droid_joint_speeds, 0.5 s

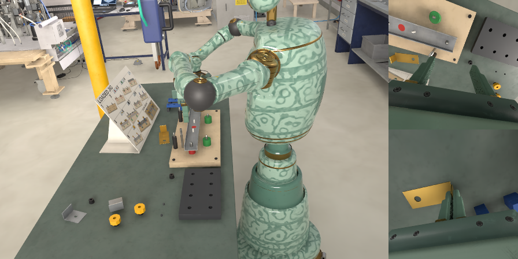R joints 93 45 -117 88 -111 72 -159, 494 -292 889, 0 0 -100, -4 100 0, 3. L joints 111 71 -101 135 -118 108 -131, 331 279 1084, 0 -1 -100, -33 94 0, 72. Torso joints 381. Base. Camera -122 1354 1693, 32 -80 -50, -94 -32 -8

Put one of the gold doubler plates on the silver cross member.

[0.26, -0.01, 0.03, 0.33, -0.03, 0.24, 0.15, 1.00, 0.00, 0.00, 0.00, 0.00, 0.00, 0.00, 0.00, 0.35, 0.000, 0.000, 0.000, 0.000]
